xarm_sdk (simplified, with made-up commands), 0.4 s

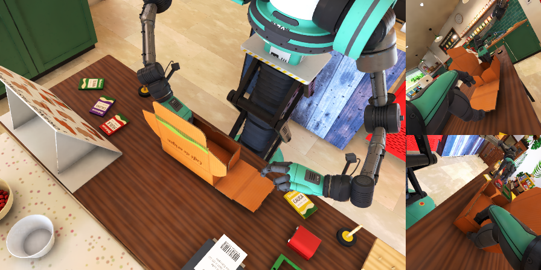R 426 -108 925, 4 3 -100, -11 99 2, 3, tips 17 37 124, 21 55 124, 7 54 122, -10 43 54, -22 42 50. L 417 243 980, 16 -51 -84, -26 80 -54, 68, tips 15 -6 125, 24 -88 125, 6 -89 125, -10 -40 66, -21 -39 60. Base. Camera 913 310 1750, -50 -34 -80, -63 78 6
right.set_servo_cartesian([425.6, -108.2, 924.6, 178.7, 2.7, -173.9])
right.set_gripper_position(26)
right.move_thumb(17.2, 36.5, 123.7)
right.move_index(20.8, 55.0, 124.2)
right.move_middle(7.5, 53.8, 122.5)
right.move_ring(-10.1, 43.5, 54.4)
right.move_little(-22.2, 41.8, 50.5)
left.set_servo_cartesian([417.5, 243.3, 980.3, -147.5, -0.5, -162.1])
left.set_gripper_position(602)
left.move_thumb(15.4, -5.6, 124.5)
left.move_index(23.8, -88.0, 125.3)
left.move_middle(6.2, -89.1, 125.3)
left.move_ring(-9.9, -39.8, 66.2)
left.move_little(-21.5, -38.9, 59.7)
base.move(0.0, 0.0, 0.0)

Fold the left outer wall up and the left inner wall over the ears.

right.set_servo_cartesian([424.8, -112.5, 916.4, 176.7, 2.8, -174.4])
right.set_gripper_position(0)
right.move_thumb(21.4, 75.3, 101.7)
right.move_index(19.7, 36.5, 115.2)
right.move_middle(4.7, 38.9, 114.4)
right.move_ring(-10.2, 43.3, 55.6)
right.move_little(-21.7, 41.8, 50.4)
left.set_servo_cartesian([428.2, 242.9, 950.3, -142.9, -0.8, -163.1])
left.set_gripper_position(599)
left.move_thumb(15.4, -5.5, 124.4)
left.move_index(24.0, -87.9, 125.3)
left.move_middle(6.3, -88.1, 125.3)
left.move_ring(-9.9, -39.7, 66.5)
left.move_little(-20.6, -38.9, 60.1)
base.move(0.0, -0.1, 0.0)
